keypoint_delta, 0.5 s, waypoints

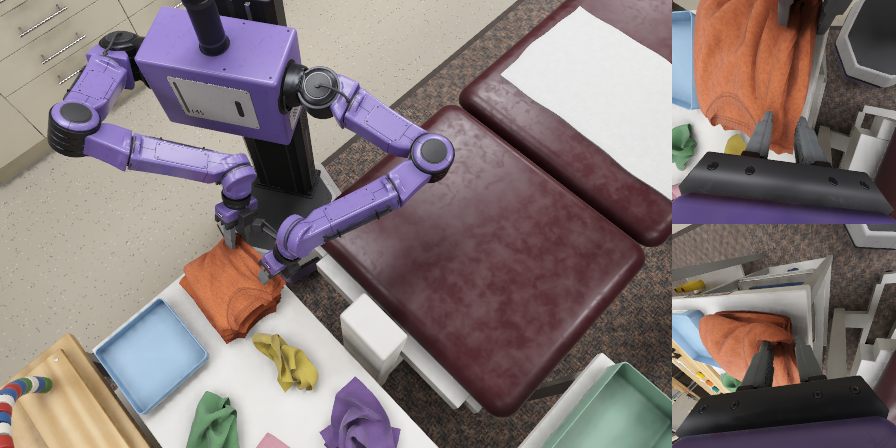R -295 1178 471, -15 89 -42, 66 41 63, 32. L -206 1178 377, -43 89 -12, 67 41 62, 32. Base. Camera 2024, -3 92 40, 100 4 0

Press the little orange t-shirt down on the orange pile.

R530480530500500500500500500 L530480531500500498500500498 B500500500
